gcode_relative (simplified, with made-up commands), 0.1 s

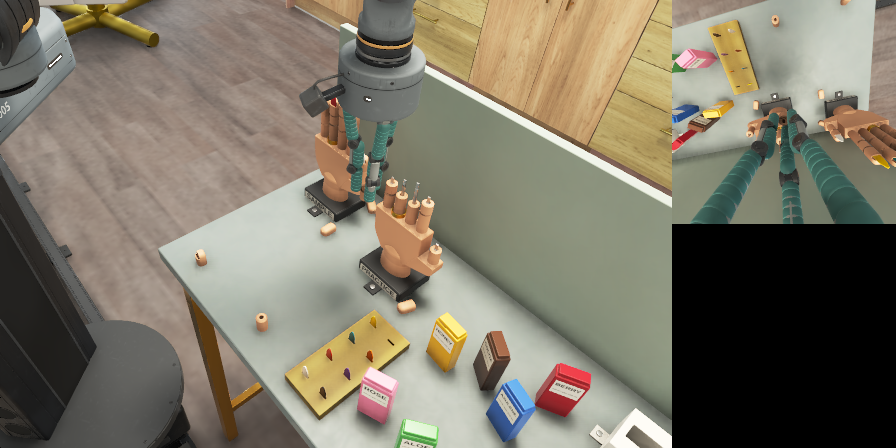R 628 18 213, 0 0 -100, -97 23 0, 16. Base. Camera 625 -529 682, -5 70 -71, 99 11 4

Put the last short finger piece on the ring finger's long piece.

G91 G1 X10.1 Y5.9 Z8.1 A0.0 B0.0 C0.0 S10.7
